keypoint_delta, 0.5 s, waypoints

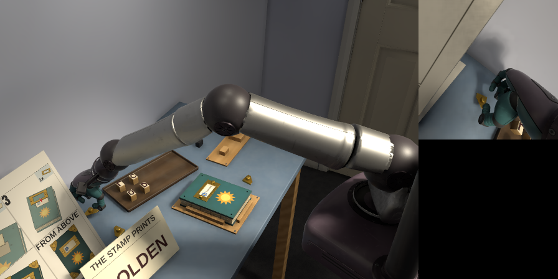R -330 863 887, 0 100 0, -88 0 48, 17, tips 17 25 106, 17 69 107, 6 44 74, -10 40 65, -21 39 59. Base. Camera 887, 0 58 81, 100 0 0

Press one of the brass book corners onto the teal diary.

R500519501495501502505501496t501505499i501493499m500500501r501500500l500501500 B500500500
